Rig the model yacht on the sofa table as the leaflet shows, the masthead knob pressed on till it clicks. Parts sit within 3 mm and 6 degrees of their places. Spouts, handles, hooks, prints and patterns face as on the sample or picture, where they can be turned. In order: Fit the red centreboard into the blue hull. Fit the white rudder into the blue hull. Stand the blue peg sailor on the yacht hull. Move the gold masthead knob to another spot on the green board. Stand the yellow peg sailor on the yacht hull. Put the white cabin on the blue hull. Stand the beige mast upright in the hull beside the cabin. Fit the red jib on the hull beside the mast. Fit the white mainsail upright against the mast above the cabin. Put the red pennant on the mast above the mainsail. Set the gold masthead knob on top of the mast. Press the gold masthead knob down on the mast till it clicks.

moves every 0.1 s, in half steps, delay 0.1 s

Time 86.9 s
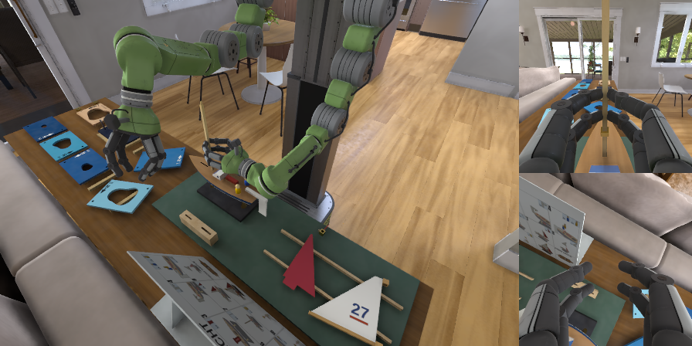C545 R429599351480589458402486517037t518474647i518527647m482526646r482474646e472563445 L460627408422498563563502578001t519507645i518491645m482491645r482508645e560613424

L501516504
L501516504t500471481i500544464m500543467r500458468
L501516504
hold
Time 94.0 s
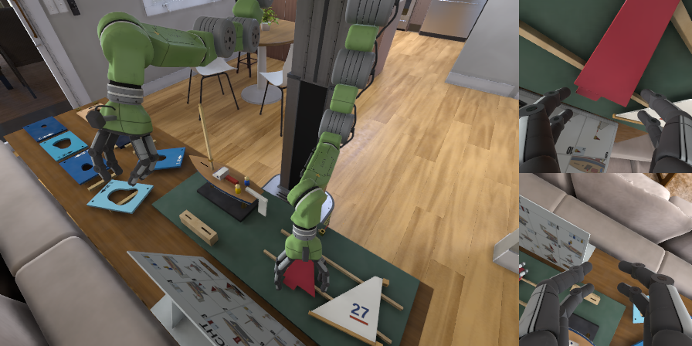C545 R430592341480589458402486517037t518474647i518527647m482526646r482474646e471552437 L528674317498590456600500495099t519558647i518443647m482442647r482558647e563611414

L500504503t500501500i500501500m500501500r500499500
Lt500492501i500513501m500513501r500487501
Lt500499500i500501500m500501500r500499500
Lt500494500i500508500m500508500r500492500
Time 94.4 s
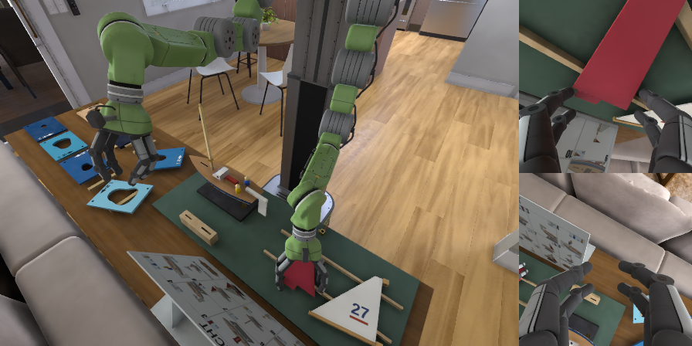C545 R430592341480589458402486517037t518474647i518527647m482526646r482474646e471552437 L528675317498590456600500495087t519553647i518450648m482450647r482550648e563611414

Lt500502499i500494499m500495499r500505499
L501500502t500498499i500503499m500504499r500497499
L501502502t500493499i500508499m500508499r500492499
Lt500487500i500511500m500512500r500489500
Lt500500501i500506500m500512500r500488500
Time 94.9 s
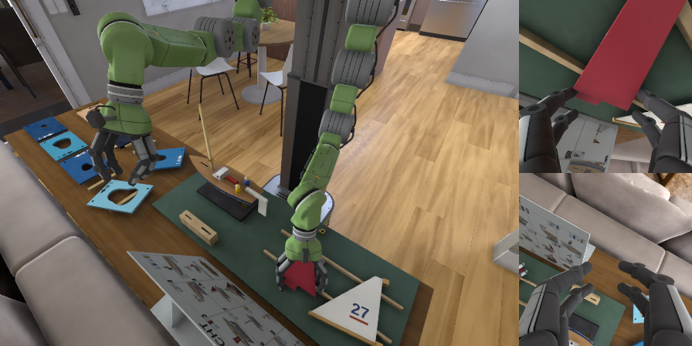C545 R430592341480589458402486517037t518474647i518527647m482526646r482474646e471552437 L528675317498590456600500495081t519550646i518452646m482454646r482546646e563611414

L500498503t500502500i500500501m500512500r500488500
Lm500512500r500488500
Lm500512500r500488500
Li500499499m500512500r500488500
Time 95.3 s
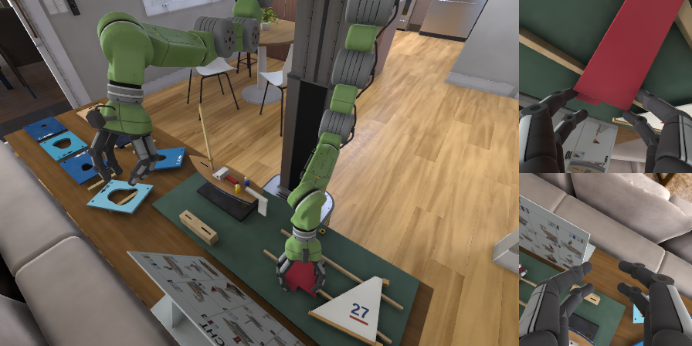C545 R430592341480589458402486517037t518474647i518527647m482526646r482474646e471552437 L528675317498590456600500495084t519552646i518452647m482469647r482532647e563611414

Lt500493500i500505499m500502499r500497499
Lt500488500i500512499m500505498r500495498
Lt500486500i500517500m500508497r500492497
Li500517499
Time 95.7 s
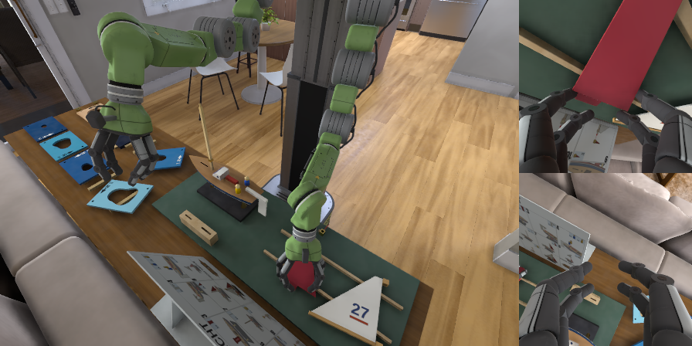C545 R430592341480589458402486517037t518474647i518527647m482526646r482474646e471552437 L528675317498590456600500495080t519548646i518452646m482477645r482523645e563611414

Lt500485499i500521498m500508498r500492498
hold
Li500520498
hold
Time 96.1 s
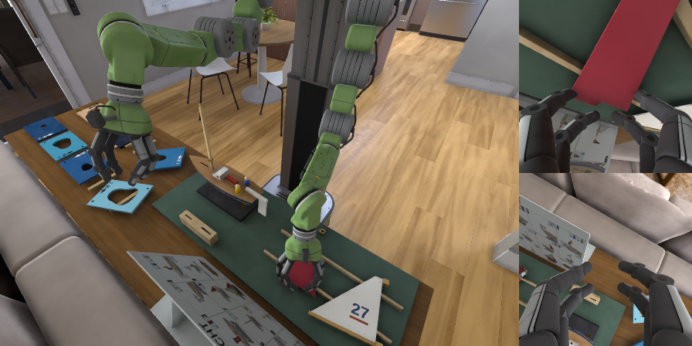C545 R430592341480589458402486517037t518474647i518527647m482526646r482474646e471552437 L528675317498590456600500495079t519547646i518452646m482486643r482514643e563611414

hold
L500492503
L500486503
L500476503
L500468503
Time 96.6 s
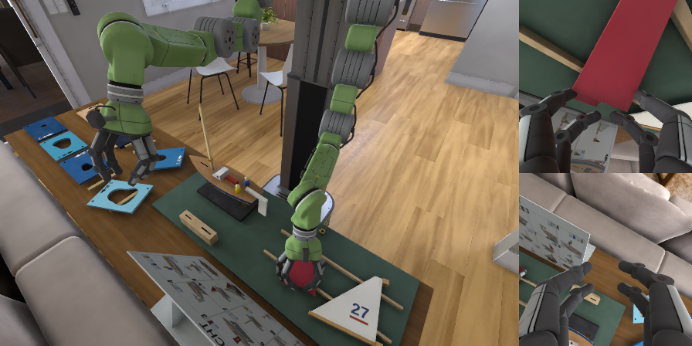C545 R430592341480589458402486517037t518474647i518527647m482526646r482474646e471552437 L528674317498590456600500495079t519547646i518452646m482486643r482514643e563611414

L500460503
L500456503
L500456500
L501464502
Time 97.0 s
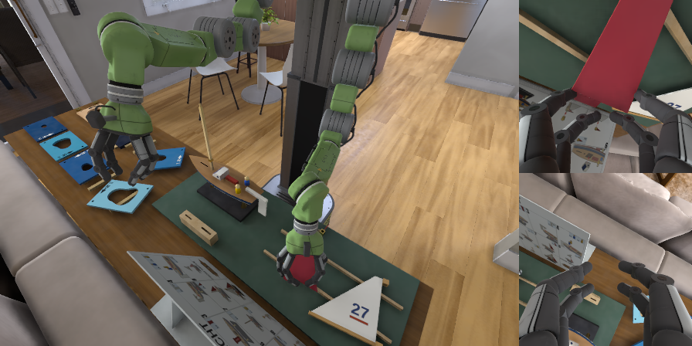C545 R430592341480589458402486517037t518474647i518527647m482526646r482474646e471552437 L528665317498590456600500495079t519547646i518452646m482486643r482514643e563611414

L500472503
L500482503
hold
L500496503
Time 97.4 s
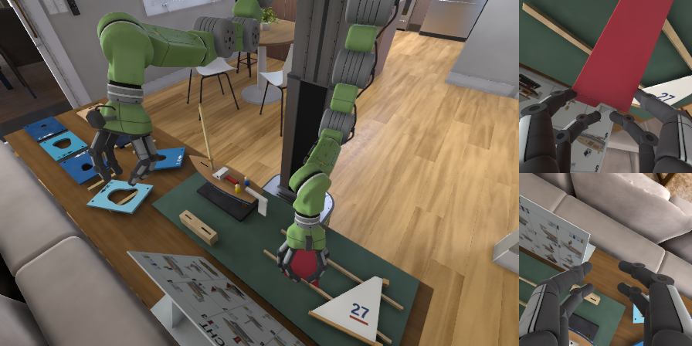C545 R430592341480589458402486517037t518474647i518527647m482526646r482474646e471552437 L528661317498590456600500495079t519547646i518452646m482486643r482514643e563611414

hold
hold
R500486503 L495496504501496504500
R500470503 L490492506504492507500
R501448504 L481486509506490513500
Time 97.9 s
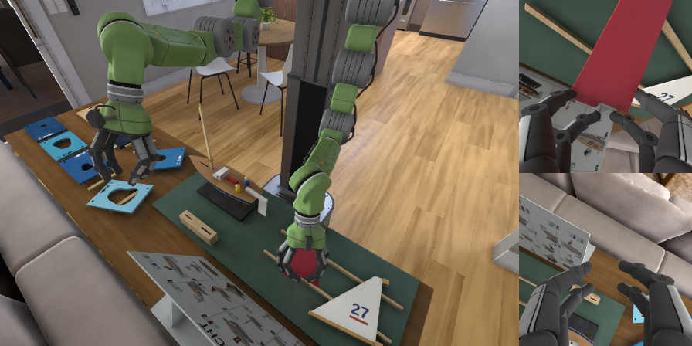C545 R430590340480589458402486517037t518474647i518527647m482526646r482474646e471551437 L528660317497590457600502497079t519547646i518452646m482486643r482514643e563611413

R500434503498500501500 L477482513509486516500
R496426498494502502500 L469480516511482522500
R489430496491504505500 L463478519513478526500
R481448490485506510500 L463476519513476526500
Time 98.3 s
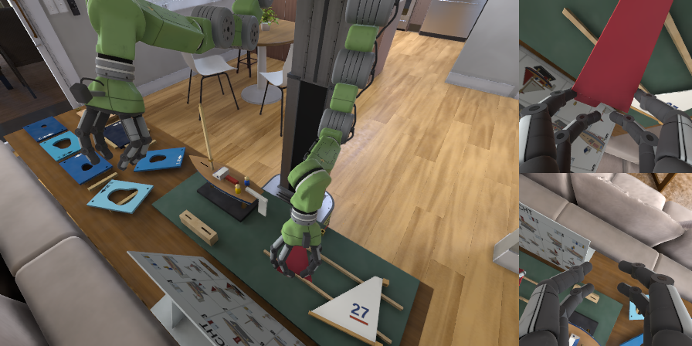C545 R429576340479587456403485518037t518474647i518527647m482526646r482474646e471544436 L522657320489592463598515509079t519547646i518452646m482486643r482514643e562610412

R473466484478508514500 L463476519514478525500
R467484478472510517500 L462478520515478526500
R463490479471512518500 L462478520514478528500
R464492484470512521500 L463478519513478526500
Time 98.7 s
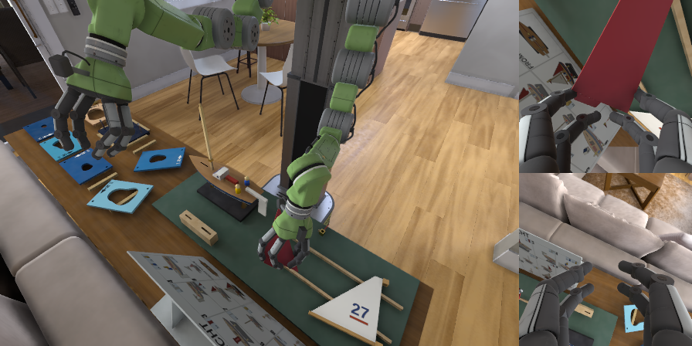C545 R423570335467576444406479527037t518474647i518527647m482526646r482474646e471551437 L513652324477592469590532528079t519547646i518452646m482486643r482514643e561609411

R465484488469512519500 L463478519513478526500
R468478491469512519500 L463476519514478528500
R470474497468512518500 L462476520514478528500
R472474501468512518500 L463478522515478526500
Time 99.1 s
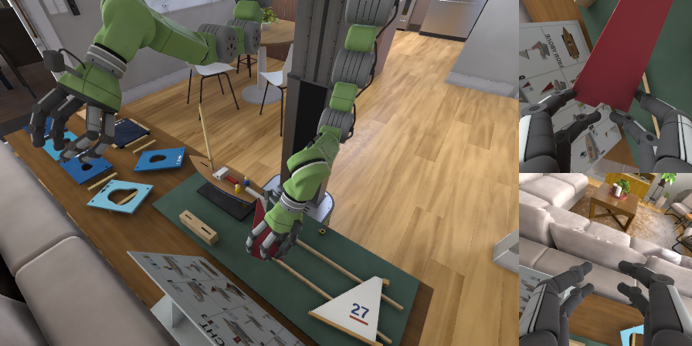C545 R415565331452557433412474541037t518474647i518527647m482526646r482474646e473561440 L504648327464589473576545546079t519547646i518452646m482486643r482514643e561609412

R474474504468510518500 L463478522514478525500
R478474506466508516500 L463478519513476526500
R481474509466506516500 L462478520514476528500
R482474513466504516500 L463478522514478528500
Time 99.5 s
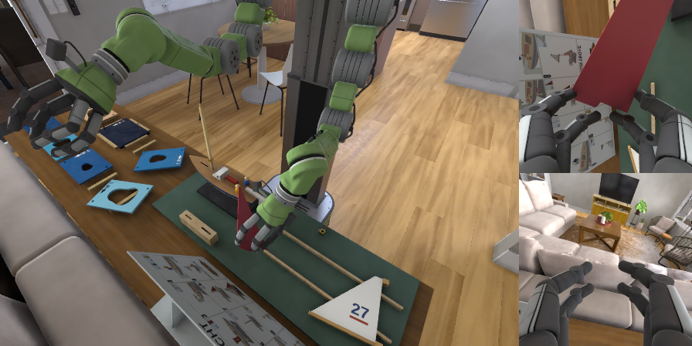C545 R409559331442534426419475553037t518474647i518527647m482526646r482474646e474570444 L496643331452584474557552563079t519547646i518452646m482486643r482514643e561610414

R488476516465502515500 L462478520513478526500
R492480521465498515500 L462478520513478526500
R494484524465496515500 L463478522513478526500
R500488527465494515500e500526516 L463478522513478526500e503514516
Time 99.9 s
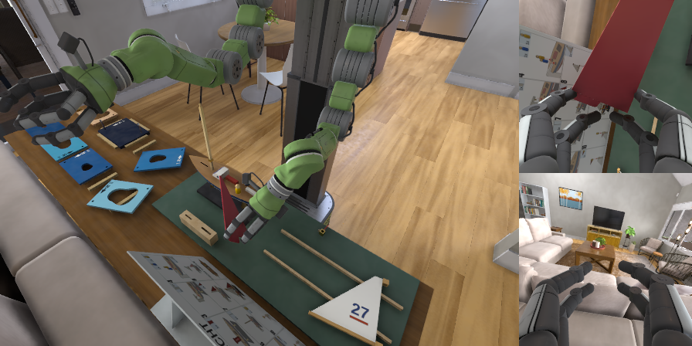C545 R407554334439508421421480558037t518474647i518527647m482526646r482474646e474580450 L487639335440576473534554577079t519547646i518452646m482486643r482514643e562611418

R507494532467490513500e505546536 L463480522514478528500e501508507
R513500536468486515500e500534521 L462480520514478528500e503510519
R515502535469484514500e503540540 L463480519513478526500e501502510
R514508528477484510500e503504537 L472482517509482522500e505504517
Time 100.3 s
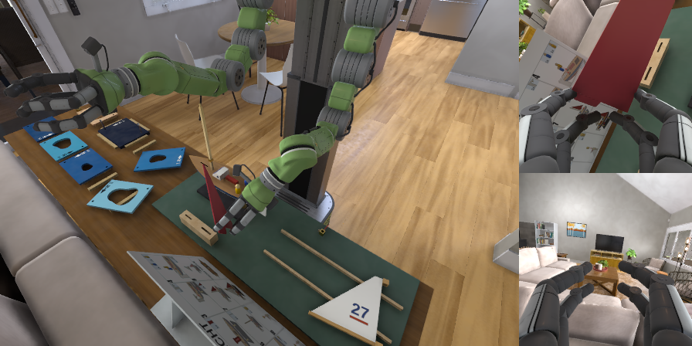C545 R409552340446483417418486556037t518474647i518527647m482526646r482474646e476589458 L479634339431566470510550586079t519547646i518452646m482486643r482514643e563613421

R510506526483488507500e506456537 L479486513506486516500e503504513
R511506525487490506500e508436533 L484490512506488513500e499506508
R516506524488488508500e504444526 L484490512506490513500e501504504
R518506529485484508500e500462524 L478486514507486517500e501502504
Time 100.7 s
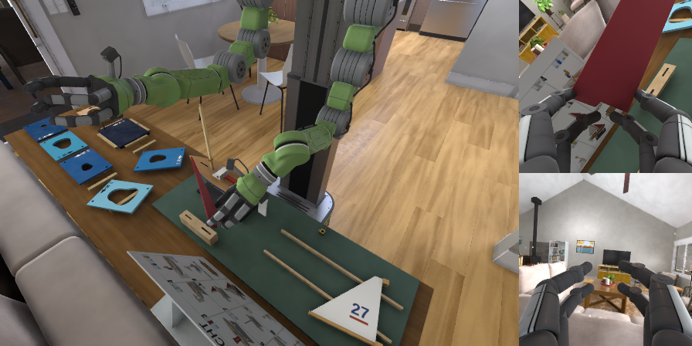C545 R411553345455470416414489550037t518474647i518527647m482526646r482474646e477579466 L474631342427559466495545589079t519547646i518452646m482486643r482514643e563614424

R525514534484476509500e497490524 L468482518510482523500
R530522537484470509500e493512522 L463482522511478525500
R533522538485466510500e490520519 L460478522513478526500
R532522536489464512500e486518515 L460478522514478528500
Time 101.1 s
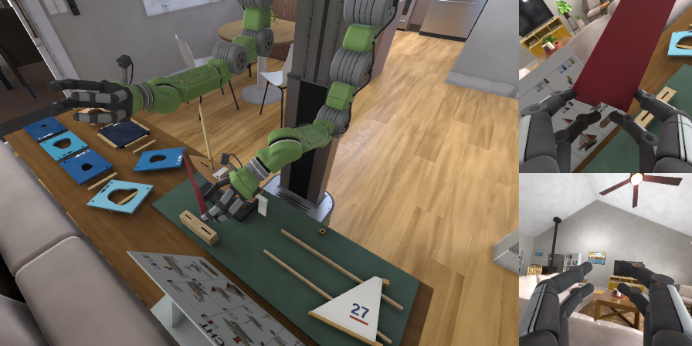C545 R417556352473458413407488535037t518474647i518527647m482526646r482474646e477579472 L467628345424550459475536590079t519547646i518452646m482486643r482514643e563615428

R532522533494464511500 L463480522514476528500
R535520531497464508500 L466480519511478525500
R535520528499462508500 L471482518510482520500
R537520526504462510500 L478486514509488516500
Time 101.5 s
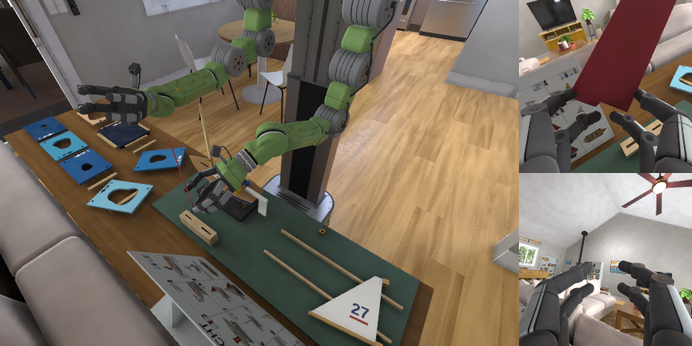C545 R425561359499454411402483510037t518474647i518527647m482526646r482474646e474581474 L459623349422540451455521587079t519547646i518452646m482486643r482514643e563616430

R535522525506464510500 L487490509505492512500
R535524525508466509500 L494494505501494507500
R534524523511466509500
R530520522515468505500 L501500502500500500500
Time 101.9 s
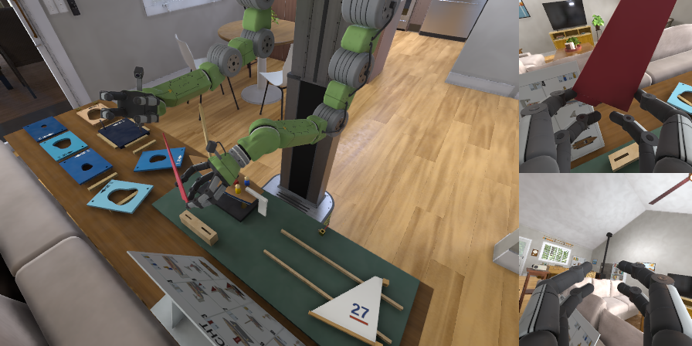C545 R433567364525459412404477483037t518474647i518527647m482526646r482474646e470581475 L456622350423536447449514585079t519547646i518452646m482486643r482514643e562616431

R526516517520472501500
R520508514523474496500
R516502512523478490500e487492498 Le499498498
R514504509523482487500e490494498
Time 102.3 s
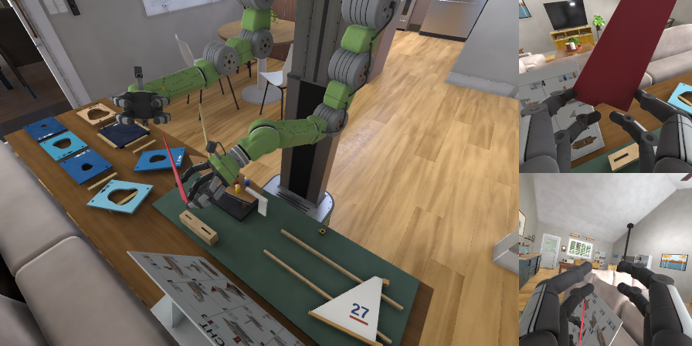C545 R439571368542472414410483461037t518474647i518527647m482526646r482474646e468579475 L456622350423536448449515585079t519547646i518452646m482486643r482514643e562616431

R509512508523484487500 L501498502
R507530505520486490500
R505552503515490492500
R504574502507496496500e491530492 Le499498498
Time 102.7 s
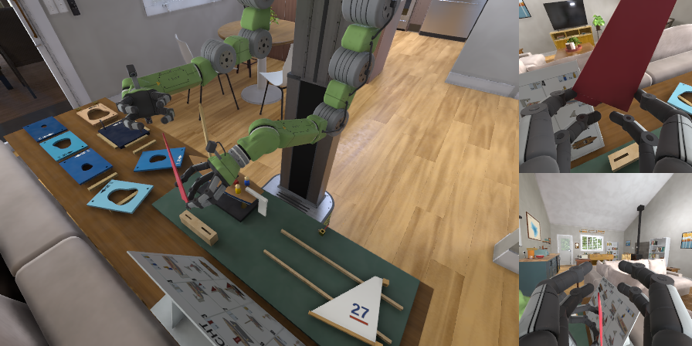C545 R441576369550481415414498450037t518474647i518527647m482526646r482474646e466578474 L456622350423536448449515585079t519547646i518452646m482486643r482514643e562616431

R504592502
R504592502
R503584503
R501564502e488524489 Le500500500
